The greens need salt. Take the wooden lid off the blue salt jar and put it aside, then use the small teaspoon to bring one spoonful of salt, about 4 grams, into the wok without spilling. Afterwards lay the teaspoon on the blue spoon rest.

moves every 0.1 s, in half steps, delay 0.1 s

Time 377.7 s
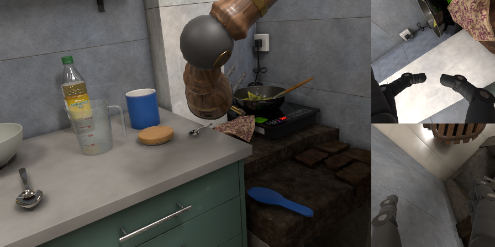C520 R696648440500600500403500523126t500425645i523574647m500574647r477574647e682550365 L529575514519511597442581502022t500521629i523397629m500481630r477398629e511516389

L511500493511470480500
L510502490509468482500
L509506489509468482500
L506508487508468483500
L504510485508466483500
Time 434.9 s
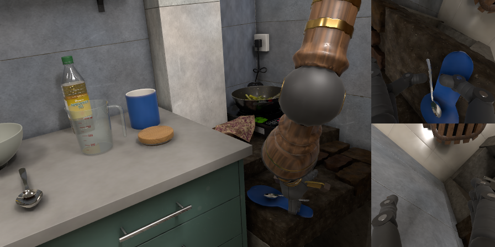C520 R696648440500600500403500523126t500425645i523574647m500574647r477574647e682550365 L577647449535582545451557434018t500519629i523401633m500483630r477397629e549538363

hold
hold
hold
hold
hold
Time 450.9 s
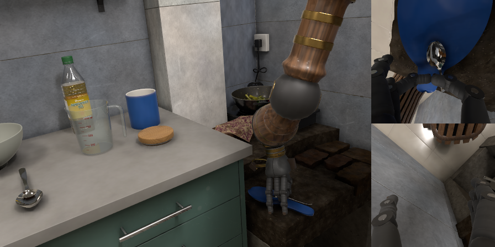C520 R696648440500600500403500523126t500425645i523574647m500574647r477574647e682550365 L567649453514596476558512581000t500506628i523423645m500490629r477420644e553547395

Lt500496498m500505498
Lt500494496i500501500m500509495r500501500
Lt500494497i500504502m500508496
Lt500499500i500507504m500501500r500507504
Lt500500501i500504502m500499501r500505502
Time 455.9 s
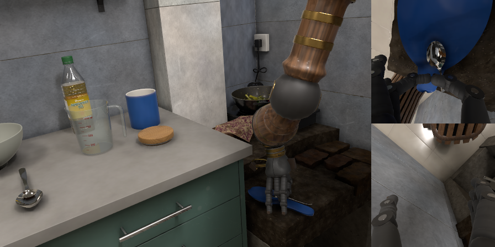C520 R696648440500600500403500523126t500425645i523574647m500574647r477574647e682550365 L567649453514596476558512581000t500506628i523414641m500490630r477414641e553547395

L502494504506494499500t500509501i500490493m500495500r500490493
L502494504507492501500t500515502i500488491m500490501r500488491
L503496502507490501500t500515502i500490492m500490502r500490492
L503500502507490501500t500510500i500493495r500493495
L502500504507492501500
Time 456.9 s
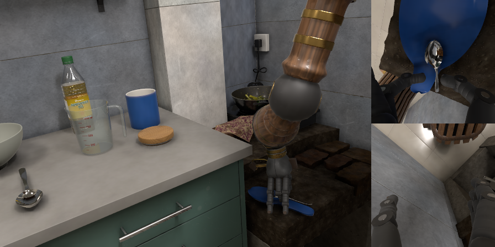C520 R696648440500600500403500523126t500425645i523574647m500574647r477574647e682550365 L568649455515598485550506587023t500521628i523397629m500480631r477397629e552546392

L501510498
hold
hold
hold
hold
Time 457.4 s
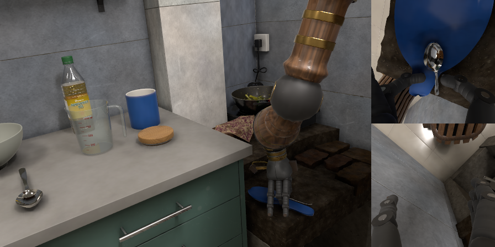C520 R696648440500600500403500523126t500425645i523574647m500574647r477574647e682550365 L568651455515598485550506586023t500521629i523397629m500480631r477397629e553547392

hold
hold
hold
hold
hold
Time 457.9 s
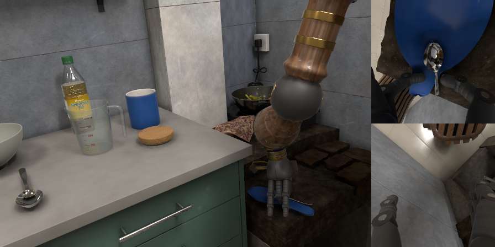C520 R696648440500600500403500523126t500425645i523574647m500574647r477574647e682550365 L568651455515598485550506586023t500521629i523397629m500480631r477397629e553547392

hold
L500500500t500494500m500505500
hold
L500500500t500499500m500505500
Lt500502500m500505500
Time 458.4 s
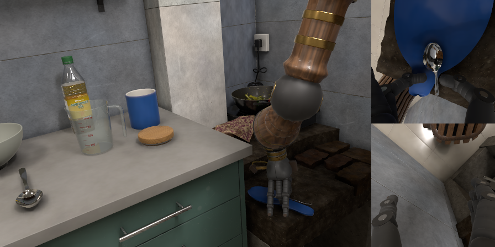C520 R696648440500600500403500523126t500425645i523574647m500574647r477574647e682550365 L568651455515598485550506586017t500519629i523397629m500483631r477397629e553547392

Lm500505500
L500500500m500505500
Lm500505500
Lm500505500
Lm500505500
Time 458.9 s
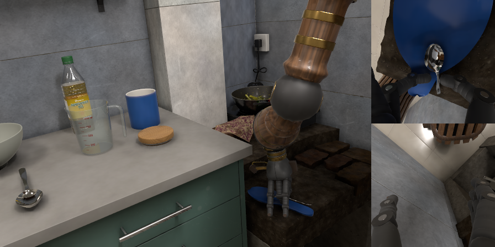C520 R696648440500600500403500523126t500425645i523574647m500574647r477574647e682550365 L568651455515598485550506586012t500520629i523397629m500490631r477397629e553547392

Lt500497500m500501499
Lt500494499i500503503m500504498r500503502
Lt500493500i500501500m500502500r500500499
Lt500494500r500499499
Lt500498499m500501499r500499499
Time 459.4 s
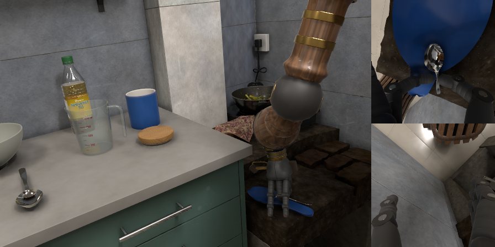C520 R696648440500600500403500523126t500425645i523574647m500574647r477574647e682550365 L568651455515598485550506586004t500517629i523398630m500495630r477400631e553547392

Lt500498498i500501500m500504497r500502502
Li500503502r500506505
Lt500498499i500503502m500503499r500506505
Lt500497499i500501501r500506505
Li500499499r500506505
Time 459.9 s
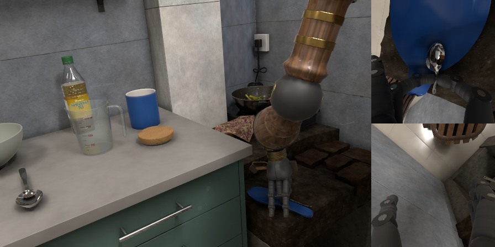C520 R696648440500600500403500523126t500425645i523574647m500574647r477574647e682550365 L568651455515598485550506586000t500515628i523408638m500497629r477402633e553547392

Lm500503499r500507505
Lt500497499i500499499m500504499r500507504
Li500503502m500504498r500506504
Lt500496498i500505503m500505498r500506504
Li500505503r500506503
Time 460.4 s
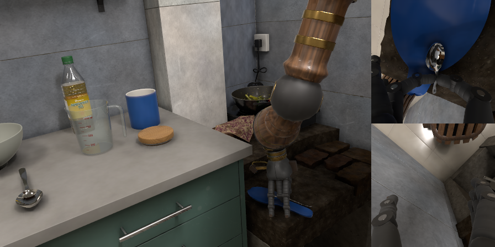C520 R696648440500600500403500523126t500425645i523574647m500574647r477574647e682550365 L568651455515598485550506586000t500514629i523408637m500497630r477411639e553547392

Li500504503
Li500505503r500503502
Li500504502m500506497r500502501
Li500501500r500503502
Lt500495498i500502501
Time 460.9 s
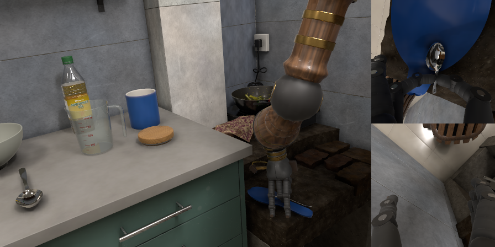C520 R696648440500600500403500523126t500425645i523574647m500574647r477574647e682550365 L568651455515598485550506586000t500514629i523415642m500497630r477417643e553547392

Li500504502r500503501
hold
Lt500495497m500507496
Lt500494497i500503501m500508495r500501500
Lm500509495
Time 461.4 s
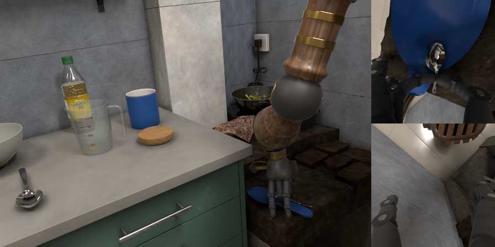C520 R696648440500600500403500523126t500425645i523574647m500574647r477574647e682550365 L568651455515598485550506586000t500514629i523419644m500497630r477422645e553547392

Li500502501m500509494
hold
hold
hold
hold
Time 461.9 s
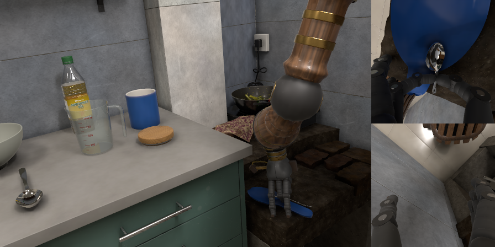C520 R696648440500600500403500523126t500425645i523574647m500574647r477574647e682550365 L568651455515598485550506586000t500514629i523422645m500497630r477423645e553547392

hold
hold
hold
hold
hold
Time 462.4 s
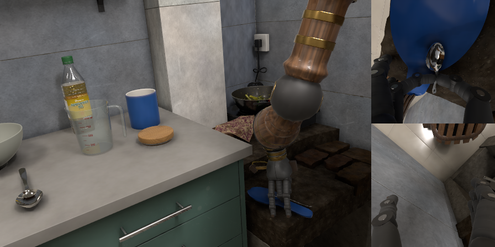C520 R696648440500600500403500523126t500425645i523574647m500574647r477574647e682550365 L568651455515598485550506586000t500514629i523422645m500497630r477423645e553547392

hold
hold
hold
hold
hold
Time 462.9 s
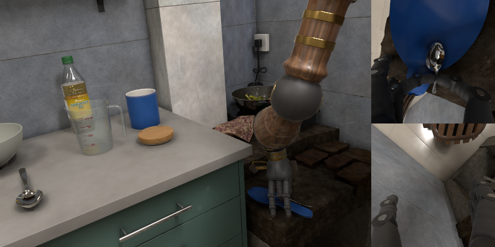C520 R696648440500600500403500523126t500425645i523574647m500574647r477574647e682550365 L568651455515598485550506586000t500514629i523422645m500497630r477423645e553547392

hold
hold
hold
L500496500498500493500
L497492500494500488500
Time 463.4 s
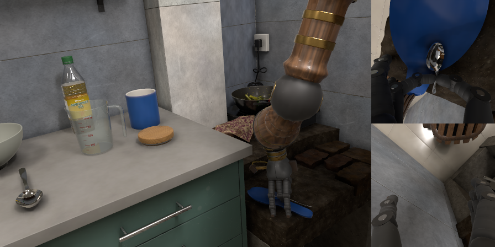C520 R696648440500600500403500523126t500425645i523574647m500574647r477574647e682550365 L568651455515598485550506586000t500514629i523422645m500497630r477423645e553547392

L492490501493504487500
L484490500494510488500
L474492497496520492500t500493496i500501500m500508496
L467496497498528499500
L468500498502530504500m500505497
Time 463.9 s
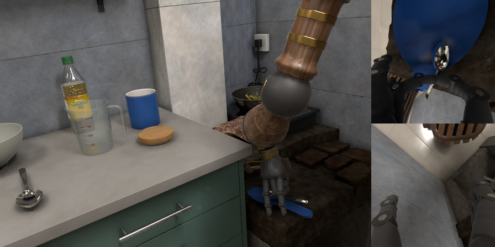C520 R696648440500600500403500523126t500425645i523574647m500574647r477574647e682550365 L565649454524595478557505582000t500513629i523422645m500499629r477423645e548545396

L474506497507526508500t500494497
L486508499508516509500
L496506499505506507500m500506496
hold
hold
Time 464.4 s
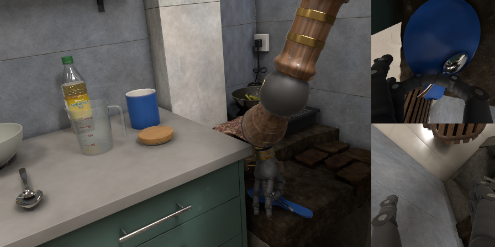C520 R696648440500600500403500523126t500425645i523574647m500574647r477574647e682550365 L559650454514597479571505570000t500512629i523423645m500499629r477422645e548545396

Lt500495497i500501501m500505497r500502501
Lt500499499i500501500m500499500r500501501
Lt500500499i500495497r500495498
Li500491495r500491496
Li500489495r500490495
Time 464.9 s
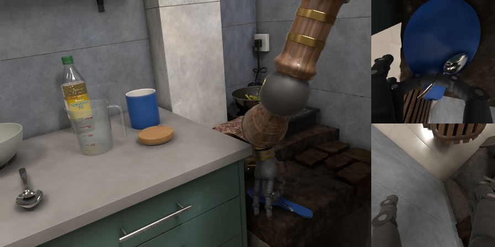C520 R696648440500600500403500523126t500425645i523574647m500574647r477574647e682550365 L559650454514597479571505570000t500512629i523423645m500497629r477422645e548545396

Li500491496r500492496
Lr500494497
Li500497498
Lm500501500r500498499
Lt500498500r500499499
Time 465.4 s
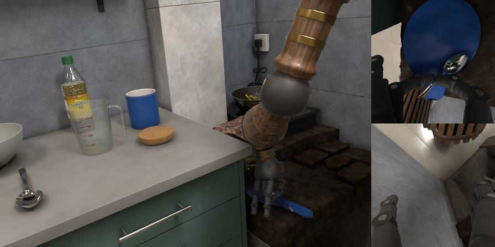C520 R696648440500600500403500523126t500425645i523574647m500574647r477574647e682550365 L559650454514597479571505570000t500513629i523411639m500497629r477410639e548545396

Lm500502500r500498499
Lt500498499
Lt500498499r500499499
Lm500502499r500497497
hold
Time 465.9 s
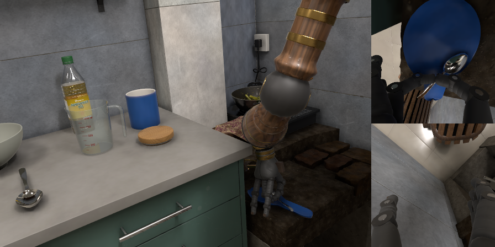C520 R696648440500600500403500523126t500425645i523574647m500574647r477574647e682550365 L559650454514597479571505570000t500512629i523410638m500497630r477407638e548545396

hold
hold
hold
hold
hold
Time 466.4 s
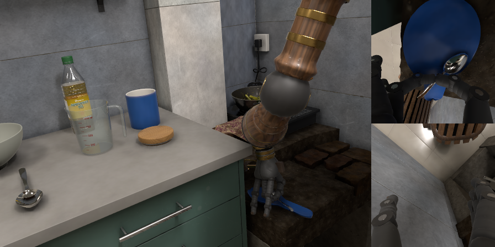C520 R696648440500600500403500523126t500425645i523574647m500574647r477574647e682550365 L559650454514597479571505570000t500512629i523410638m500497630r477409639e548545396

hold
hold
hold
hold
hold
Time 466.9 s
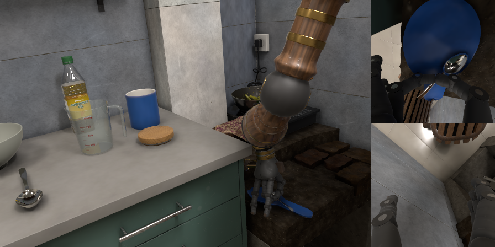C520 R696648440500600500403500523126t500425645i523574647m500574647r477574647e682550365 L559650454514597479571505570000t500512629i523410638m500497630r477409639e548545396

hold
hold
hold
hold
hold
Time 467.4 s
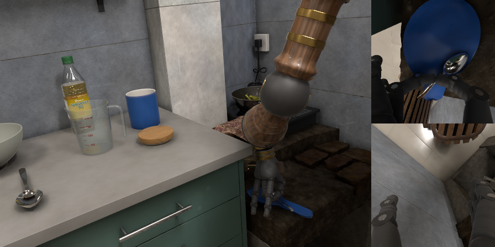C520 R696648440500600500403500523126t500425645i523574647m500574647r477574647e682550365 L559650454514597479571505570000t500512629i523410638m500497630r477409639e548545396

L500496500r500496497
L500482500t500500499i500498499m500499500
L500462500t500507501i500494495m500488501r500490492
L500438497t500515501i500490492m500478501
L498416499t500517501i500490492m500477501r500492494
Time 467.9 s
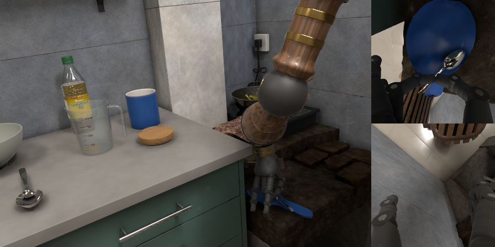C520 R696648440500600500403500523126t500425645i523574647m500574647r477574647e682550365 L559646454514597479571505570000t500513629i523408637m500495630r477408638e546544394

L498408499t500513500i500494495
L500412500i500496497r500496497
L501446498r500496496
L501482498r500497497
Lr500497497
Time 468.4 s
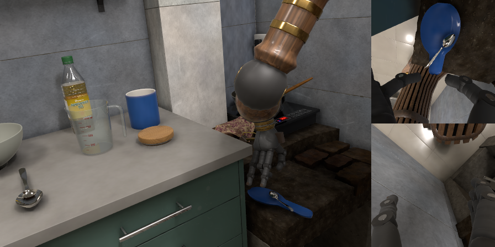C520 R696648440500600500403500523126t500425645i523574647m500574647r477574647e682550365 L559625454513597479571505570039t500529629i523397629m500473631r477400631e534537388

hold
hold
hold
Lr500496496
hold
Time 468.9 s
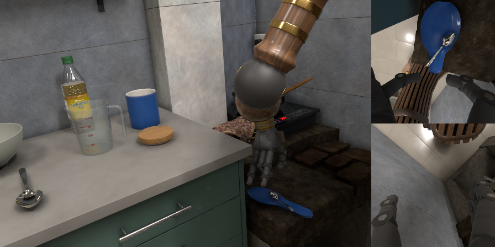C520 R696648440500600500403500523126t500425645i523574647m500574647r477574647e682550365 L559625454514597479571505570040t500530629i523397629m500472631r477400632e534537388

hold
hold
hold
hold
hold
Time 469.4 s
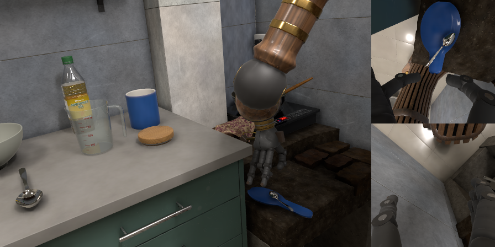C520 R696648440500600500403500523126t500425645i523574647m500574647r477574647e682550365 L559625454514597479571505570040t500530629i523397629m500472631r477400631e534537388

hold
hold
hold
hold
hold
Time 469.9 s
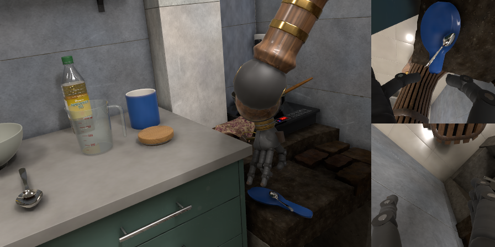C520 R696648440500600500403500523126t500425645i523574647m500574647r477574647e682550365 L559625454514597479571505570040t500530629i523397629m500472631r477400631e534537388

hold
hold
hold
hold
hold
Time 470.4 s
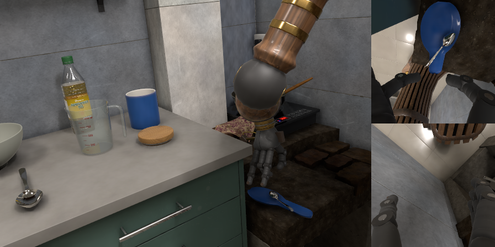C520 R696648440500600500403500523126t500425645i523574647m500574647r477574647e682550365 L559625454514597479571505570040t500530629i523397629m500472631r477400631e534537388

hold
hold
hold
hold
hold
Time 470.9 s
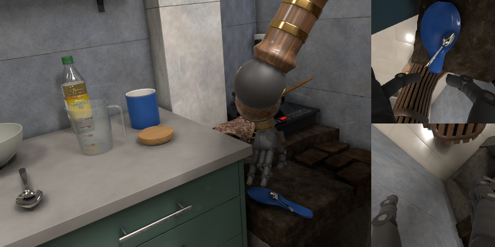C520 R696648440500600500403500523126t500425645i523574647m500574647r477574647e682550365 L559625454514597479571505570040t500530629i523397629m500472631r477400631e534537388

hold
hold
hold
hold
hold
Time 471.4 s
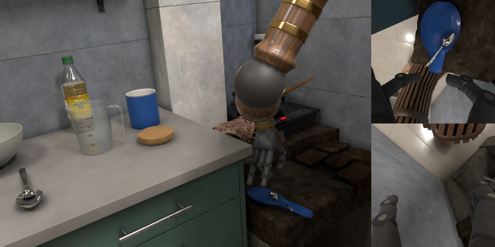C520 R696648440500600500403500523126t500425645i523574647m500574647r477574647e682550365 L559625454514597479571505570040t500530629i523397629m500472631r477400631e534537388

hold
hold
hold
hold
hold
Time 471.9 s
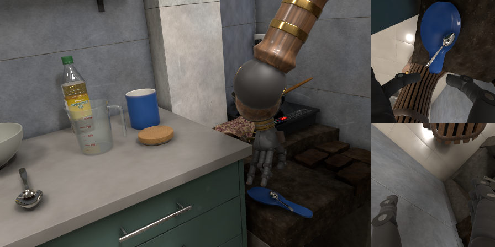C520 R696648440500600500403500523126t500425645i523574647m500574647r477574647e682550365 L559625454514597479571505570040t500530629i523397629m500472631r477400631e534537388

hold
hold
hold
hold
hold
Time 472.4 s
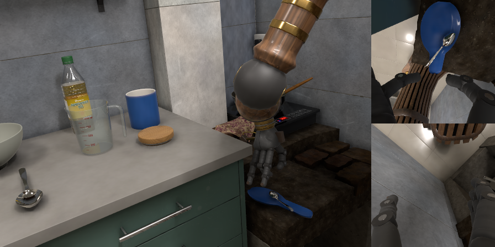C520 R696648440500600500403500523126t500425645i523574647m500574647r477574647e682550365 L559625454514597479571505570040t500530629i523397629m500472631r477400631e534537388

hold
hold
hold
hold
hold
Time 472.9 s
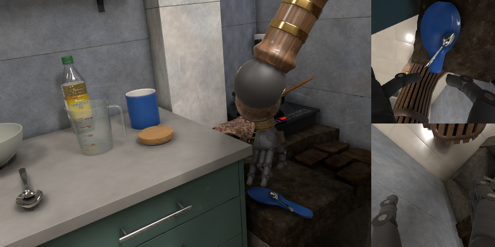C520 R696648440500600500403500523126t500425645i523574647m500574647r477574647e682550365 L559625454514597479571505570040t500530629i523397629m500472631r477400631e534537388

hold
hold
hold
hold
hold
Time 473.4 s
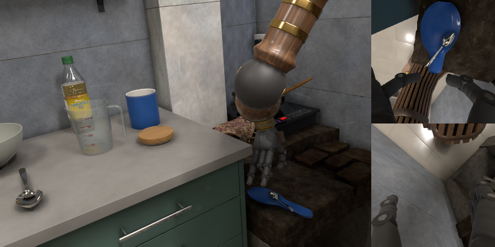C520 R696648440500600500403500523126t500425645i523574647m500574647r477574647e682550365 L559625454514597479571505570040t500530629i523397629m500472631r477400631e534537388

hold
hold
hold
hold
hold
